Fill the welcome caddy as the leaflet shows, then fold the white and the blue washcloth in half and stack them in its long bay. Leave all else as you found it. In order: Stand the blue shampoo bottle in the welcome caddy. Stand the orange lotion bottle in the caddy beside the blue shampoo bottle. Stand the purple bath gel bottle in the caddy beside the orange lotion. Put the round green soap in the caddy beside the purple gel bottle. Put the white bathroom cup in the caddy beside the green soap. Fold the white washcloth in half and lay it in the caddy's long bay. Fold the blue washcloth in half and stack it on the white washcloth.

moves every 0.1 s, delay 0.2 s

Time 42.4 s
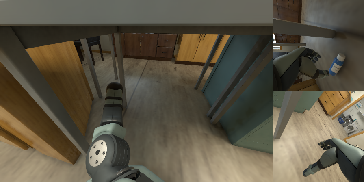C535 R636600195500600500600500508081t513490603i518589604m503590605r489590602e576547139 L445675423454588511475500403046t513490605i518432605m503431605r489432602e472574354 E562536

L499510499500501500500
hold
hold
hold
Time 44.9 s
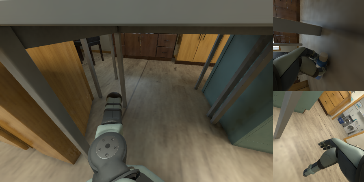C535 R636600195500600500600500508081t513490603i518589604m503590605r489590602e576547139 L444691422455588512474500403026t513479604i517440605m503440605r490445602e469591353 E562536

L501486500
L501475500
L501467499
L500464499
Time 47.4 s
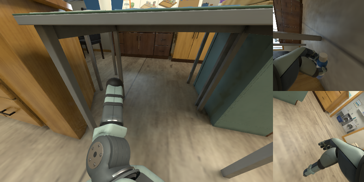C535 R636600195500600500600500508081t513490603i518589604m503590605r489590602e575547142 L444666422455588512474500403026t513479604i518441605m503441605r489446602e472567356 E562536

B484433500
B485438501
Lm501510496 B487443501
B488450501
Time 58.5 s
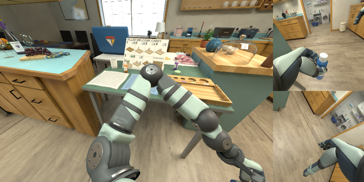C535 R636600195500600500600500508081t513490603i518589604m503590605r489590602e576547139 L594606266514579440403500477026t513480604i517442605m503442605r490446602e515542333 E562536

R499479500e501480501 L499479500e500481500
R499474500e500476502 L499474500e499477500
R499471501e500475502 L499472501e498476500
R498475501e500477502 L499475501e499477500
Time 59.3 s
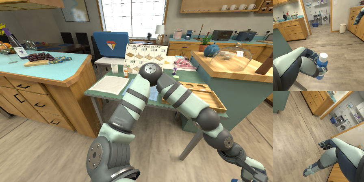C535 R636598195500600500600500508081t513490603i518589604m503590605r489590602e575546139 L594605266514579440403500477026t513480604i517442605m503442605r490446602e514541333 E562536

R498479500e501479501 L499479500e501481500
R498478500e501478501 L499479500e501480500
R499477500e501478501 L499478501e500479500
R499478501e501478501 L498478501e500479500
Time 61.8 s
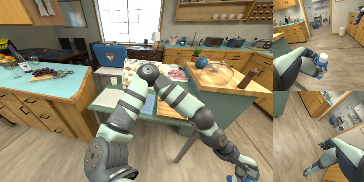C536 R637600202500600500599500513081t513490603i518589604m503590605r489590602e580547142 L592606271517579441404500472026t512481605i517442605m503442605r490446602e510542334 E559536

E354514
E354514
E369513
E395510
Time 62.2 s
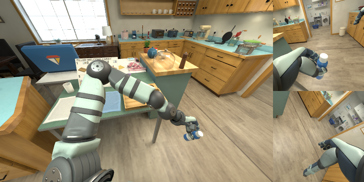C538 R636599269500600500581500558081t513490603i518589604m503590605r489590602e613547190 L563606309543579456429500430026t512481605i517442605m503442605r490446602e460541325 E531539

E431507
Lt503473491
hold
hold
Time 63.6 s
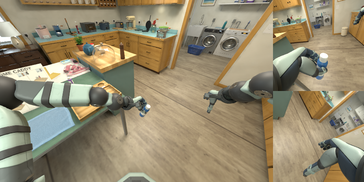C541 R597598333499600500540500592081t513490603i518589604m503590605r489590602e619546252 L515604330559579485475500403026t513481605i517442605m503442605r490447602e419540292 E500542

B544516554
B548518561
B552520567
B556522571
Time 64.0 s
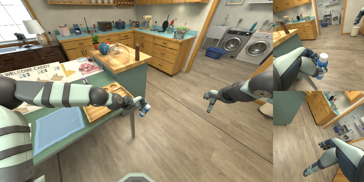C541 R597599333500600500540500592081t513490603i518589604m503590605r489590602e620545249 L515605330559579484475500403026t513481605i517442605m503442605r490447602e420541291 E500542

B559523574
Lm501507498r499502500 B560524576
B560524577
B559524575
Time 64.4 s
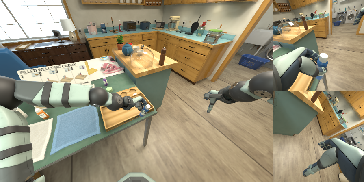C541 R597599333500600500540500592081t513490603i518589604m503590605r489590602e620545247 L514605330559579484475500403026t513481605i517442605m503442605r490447602e421540290 E500542

B558523574
Lr501500500 B555522570
B552520566
B547518559
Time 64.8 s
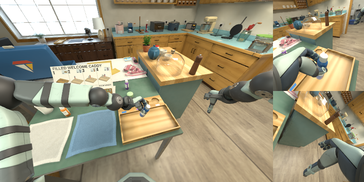C541 R597598332500600500540500592081t513490603i518589604m503590605r489590602e621545247 L515605329559579484475500403026t513481605i517442605m503442605r489447603e421540290 E500542

Lr500502499 B541516553
B536513546
B530510537
B522508528
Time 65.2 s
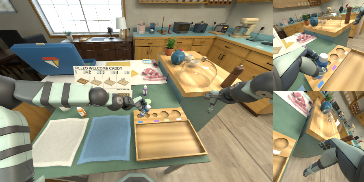C542 R598598332500600500540501592081t513490603i518589604m503590605r489590602e620546248 L515605329559579484475500403026t513481605i518442605m503442605r490447602e420540290 E500542

B515505519
B507502509
L500498497
hold
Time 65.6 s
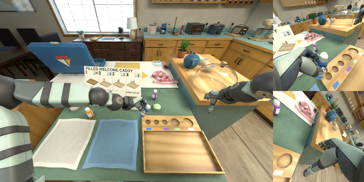C542 R598598332500600500540500592081t513490603i518589604m503590605r489590602e620546251 L515605329560579484475500403026t513481605i518442605m503442605r489447602e419540290 E500542

hold
hold
hold
hold
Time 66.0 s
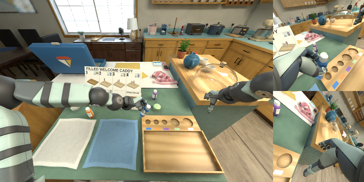C541 R597598333500600500540500592081t513490603i518589604m503590605r489590602e619546254 L515604330559579485475500403026t513481605i518442605m503442605r489447602e418540291 E500542

hold
hold
L502504499499499496500
L504511500498498491500
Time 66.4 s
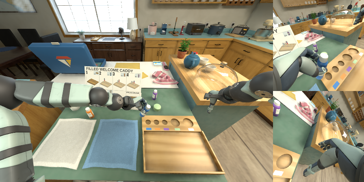C541 R598598333500600500540500592081t513490603i518589604m503590605r489590602e619546253 L515604330559579484475500403026t513481605i518442605m503442605r489447602e418540291 E500542

L507518501497497486500
L508522501496496484500
L508526500496496484500
L507528499497497486500
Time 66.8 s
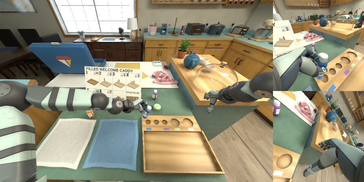C541 R597598333500600500540500592081t513490603i518589604m503590605r489590602e619545253 L518609330570569484478500403026t513481605i518442605m503442605r489447602e417547294 E500542

L505525499499498490500
L502520499
L500510499500499498500
hold
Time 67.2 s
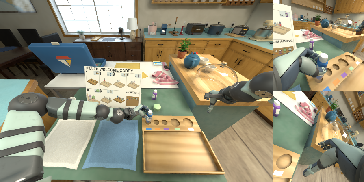C541 R598598333500600500540500592081t513490603i518589604m503590605r489590602e619546253 L521620330582556485481500402026t513481605i518442605m503442605r489447602e415563299 E500542

hold
L499499499
hold
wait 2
L499499498
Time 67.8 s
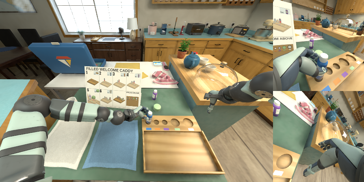C541 R598598333500600500540500592081t513490603i518589604m503590605r489590602e619546253 L521622330582555485482500402026t513481605i518442605m503442605r489447602e415565300 E500542

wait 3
L499500499
L498502500
L498504500
L498505500
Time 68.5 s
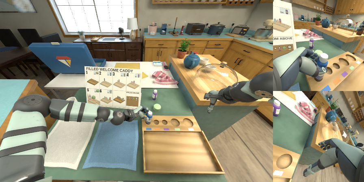C541 R598598333500600500540500592081t513490603i518589604m503590605r489590602e619546253 L521622330582555485482500402026t513481605i518442605m503442605r489447602e415565300 E500542

L499505499
L499506498
L499506498
L499505499
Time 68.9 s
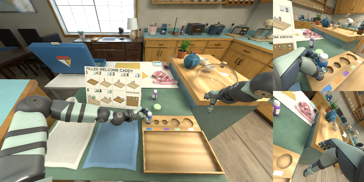C541 R598598333500600500540500592081t513490603i518589604m503590605r489590602e619546253 L521624331582555485482500402026t513481605i518442605m503442605r489447602e415567301 E500542

L500505499
L500505499
L499505499
L499504499
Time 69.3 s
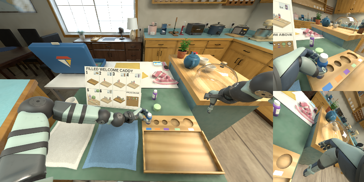C541 R598598333500600500540500592081t513490603i518589604m503590605r489590602e619546253 L521626330582555485482500402026t513481605i518442605m503442605r489447602e415569301 E500542

L498504499
hold
L500499500
hold
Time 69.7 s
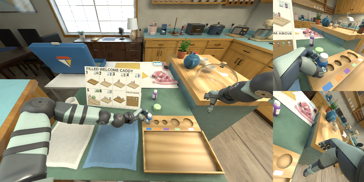C541 R598598333500600500540500592081t513490603i518589604m503590605r489590602e619546253 L521627331583554485482500402026t514481605i518442605m503442605r489447602e415570302 E500542

hold
hold
hold
L499500499
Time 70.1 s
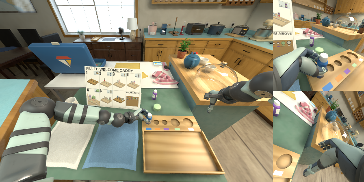C541 R598598333500600500540500592081t513490603i518589604m503590605r489590602e619546253 L521627331582555485482500402026t514481605i518442605m503442605r489447602e415570301 E500542

Lt500486497i500508498m500504499r500501500
Lt500501500i500501500m500501500r500501500
Li500499500m500499500r500499500
hold
Lt500499500i500499500m500498500r500498500
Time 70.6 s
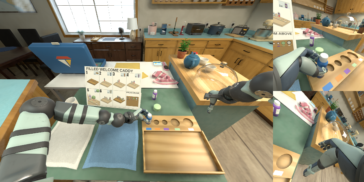C541 R598598333500600500540500592081t513490603i518589604m503590605r489590602e619546253 L521627331582555485482500402028t513482605i518442605m503442605r489447602e415570301 E500542

Lt500500499i500499500r500498500
Lt500504500i500495500m500495500r500494500
Lt499508499i500491500m500492500r500489500
Li500491500m500492500r500488500
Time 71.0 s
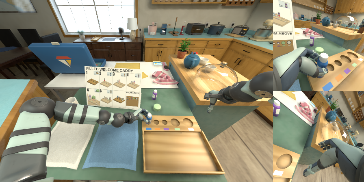C541 R598598333500600500540500592081t513490603i518589604m503590605r489590602e619546253 L521627331582555485482500402032t514484605i518440605m503440605r489445602e415570301 E500542

Lt499504500i500495500m500495500r500491500
Lr500495500
hold
Lt500499500
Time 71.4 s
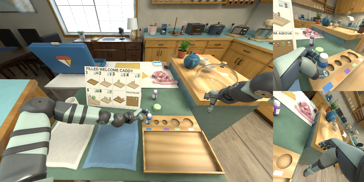C541 R598598333500600500540500592081t513490603i518589604m503590605r489590602e619546253 L521627331582555485482500402047t513491604i518431605m503431605r489432602e415570301 E500542

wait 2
L499485499
L499471499
L499461499
L497462499500500501500t500502500i500498500m500498500r500498500
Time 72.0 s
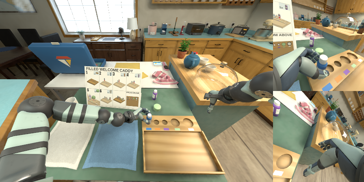C541 R598598333500600500540500592081t513490603i518589604m503590605r489590602e619546253 L521624330582555485482500402047t513490605i518431605m503431605r489431602e415568301 E500542

L488466501501498503500
L477475502501497506500
L463483503501494510500
L453489504502492514500
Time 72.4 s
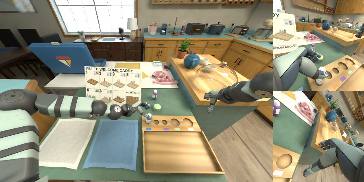C541 R597598333500600500540500592081t513490603i518589604m503590605r489590602e619546253 L518610331581557487484500401050t513491605i518430605m503430605r489430602e413556297 E500542

L448493505502491516500e479480472
L447496505501491516500
L447499505500491516500
L447500506500491516500
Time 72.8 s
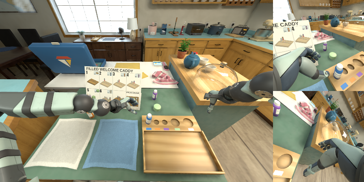C541 R598598333500600500540500592081t513490603i518589604m503590605r489590602e619546253 L499606333569572497495500400050t513492605i518429605m503429605r489429602e405546286 E500542

L447502506499492516500
L447503506499492516500
L448503506499491516500
L448504505498491516500
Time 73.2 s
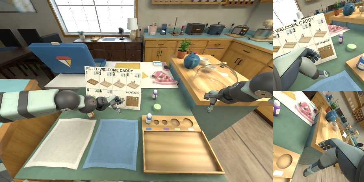C541 R598598333500600500540500592081t513490603i518589604m503590605r489590602e619546253 L476607336551586504508500400050t513492605i518429605m503429605r489429602e399542276 E500542

L449504506497491516500e498496492
L449504506497491516500e499497495
L448504507497491516500e501496497
L448504506496491516500e503496499
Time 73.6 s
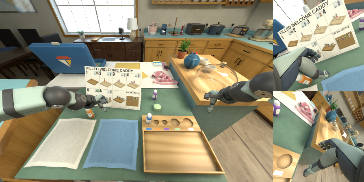C541 R598598333500600500540500592081t513490603i518589604m503590605r489590602e619545253 L454609339530595506521500402050t513492605i518429605m503429605r489429602e397539270 E500542

L452504506495492515500
L457504505496492513500
L466503504497494510500
L477501502498496507500
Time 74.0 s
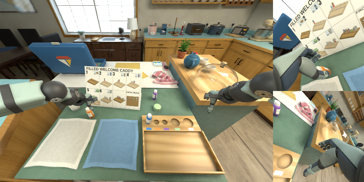C541 R598598333500600500540500592081t513490603i518589604m503590605r489590602e619545253 L433611342509600503533500405050t513492605i518429605m503429605r489429602e397538269 E500542

L489500500
hold
L500500499
hold
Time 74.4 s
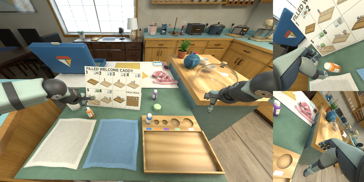C541 R598598333500600500540500592081t513490603i518589604m503590605r489590602e619545253 L424612343500600500538500407050t513492605i518429605m503429605r489429602e398537269 E500542

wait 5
L500511500499500501500
L500523501
L500531501
L499532500
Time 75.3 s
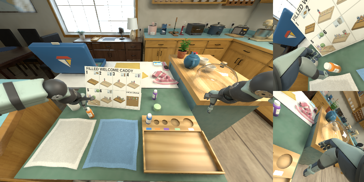C541 R598598333500600500540500592081t513490603i518589604m503590605r489590602e619545253 L424613343500600500537500407050t513492605i518429605m503429605r489429602e399537270 E500542

L499526498
L499517498
L500508498
hold
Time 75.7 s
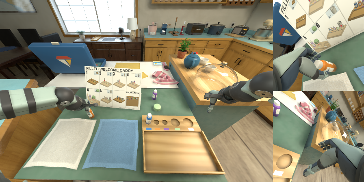C541 R598598333500600500540500592081t513490603i518589604m503590605r489590602e619545253 L424626344499600499537500407050t513492605i518429605m503429605r489429602e399542275 E500542

hold
Lt500498500i500502500m500502500r500502500
Lt500495500i500505500m500505500r500505500
Lt500491500i500508500m500509500r500509500
Lt500489500i500510500m500510500r500510500
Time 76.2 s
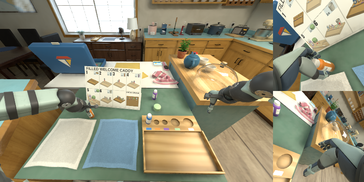C541 R598598333500600500540500592081t513490603i518589604m503590605r489590602e619545253 L424628344499600500538500407050t513492605i518430605m503430605r489430602e399543276 E500542

Lt500489500i500511500m500511500r500511500
Lt500490500i500511500m500510500r500505500
Lt500502500i500506500m500500499r500505500
Lt500495499i500502499m500501499r500504500
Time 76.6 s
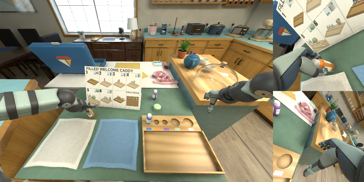C541 R598598333500600500540500592081t513490603i518589604m503590605r489590602e619545253 L424628344500600500538500407029t513481605i518440606m503440606r489441602e399543276 E500542

Lt501486496i499504498m500503498
Lt502480494i499507497m500505498
Lt501485496i499507498
Li500509498m501507498r500502500
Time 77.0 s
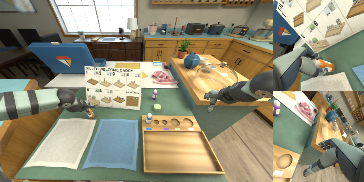C541 R598598333500600500540500592081t513490603i518589604m503590605r489590602e619545253 L424628344500600499538500407027t513481605i518443605m503441605r489446602e399543276 E500542

hold
hold
L501490499
L504481499
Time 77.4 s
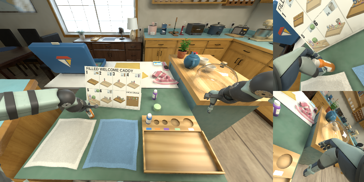C541 R598598333500600500540500592081t513490603i518589604m503590605r489590602e619545253 L424628344500600500538500407025t513479604i518443605m503441605r489448602e399543276 E500542

L516475499e509488500
L528474497500501500500
L540473496t501484496i499509498m500507498
L548471496500501500500t501482495i499510497m500508498
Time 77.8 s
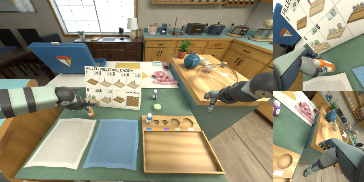C541 R598598333500600500540500592081t513490603i518589604m503590605r489590602e619545253 L427622344500600500537500407025t513480604i518443605m503441605r489449602e401540275 E500542

L552473496500502500500t501481495i499511497
L553475495501504500500
L553478495501505499500
L554480495500507499500t501481494e535487507
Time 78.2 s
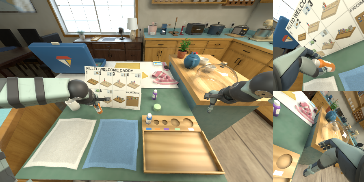C541 R598598333500600500540500592081t513490603i518589604m503590605r489590602e619545253 L446611342500600500535500407025t513479604i518443605m503441605r489449602e413530278 E500542

L555483495500508499500e535491507
L555486495500509500500e536492506
L556487495500510500500e537494505
L556488495500511500500
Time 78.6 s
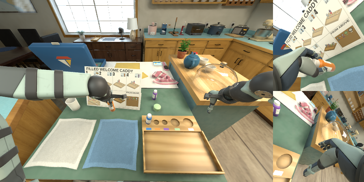C541 R598598333500600500540500592081t513490603i518589604m503590605r489590602e619546253 L468603340500600500527500404025t513479604i518443605m503441606r489449602e428524281 E500542

L556490494500511499500
L556491494500512499500
L556492495500512499500
L556493495500513500500
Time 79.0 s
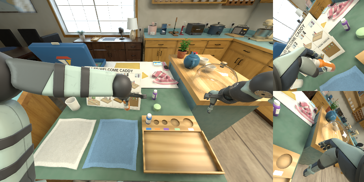C541 R597598333500600500540500592081t513490603i518589604m503590605r489590602e619545253 L492598338500600500512500401025t513479604i518443605m503441606r489449602e444522282 E500542

L557495494500513500500
L556498493501514499500
L554503492501515499500t500482495i499512497m501509497
L549510491500515499500
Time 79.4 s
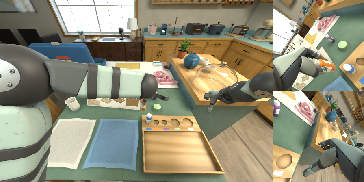C541 R597598333500600500540500592081t513490603i518589604m503590605r489590602e619545253 L516596337499600499494499400025t513479604i518443605m503441606r489449602e459522282 E500542

L534520490500514499500e519516510
L517530491501512500500
L501539491501510500500
L493543491500508499500
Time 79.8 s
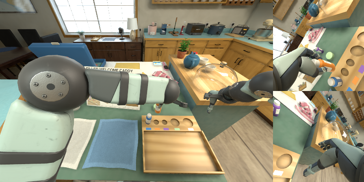C541 R597598333500600500540500592081t513490603i518589604m503590605r489590602e618545253 L536601333500600500473500404025t512479604i518443606m504441606r489449602e470527284 E500542

L492536493500505499500
L495525496500503500500
L499512498
hold
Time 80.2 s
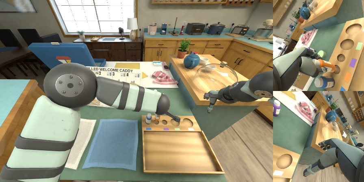C541 R597598333500600500540500592081t513490603i518589604m503590605r489590602e619545253 L536617330500600500462500407025t512480604i518443606m504441606r489449602e470533289 E500542

hold
L498498499t502481495i500511497m500509497
L498499499
L499501498
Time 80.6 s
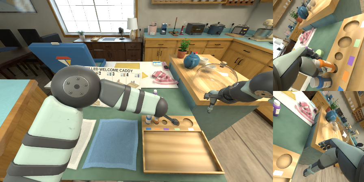C541 R597598333500600500540500592081t513490603i518589604m503590605r489590602e618545253 L535620330500600500461500408025t512480604i518443606m504441606r489449602e470534290 E500542

L499504498
L499505498
L499505498
L499505498
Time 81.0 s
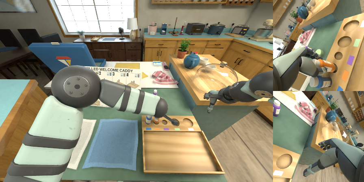C541 R597598333500600500540500592081t513490603i518589604m503590605r489590602e618545253 L535621330500600500461500408025t513480605i518444606m503441606r489449602e471534291 E500542

L499505499
L499505499
L499505499
L499505499
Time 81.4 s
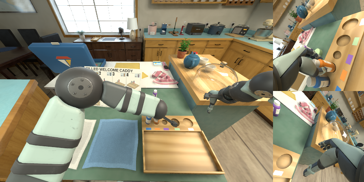C541 R597598333500600500540500592081t513490603i518589604m503590605r489590602e618545253 L535624330500600500461500408025t513480605i518444606m503441606r489449602e471536291 E500542

L499505499
L499505499
L499505499
hold
